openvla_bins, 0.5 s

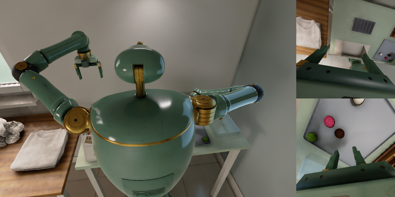R 311 147 1118, 4 79 61, -81 -34 49, 42. L -332 -130 945, 4 79 61, 100 -8 5, 110. Base. Camera 891, -3 -79 -61

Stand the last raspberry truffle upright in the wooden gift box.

111 182 84 126 128 128 98 128 128 128 128 128 128 255 128 128 128
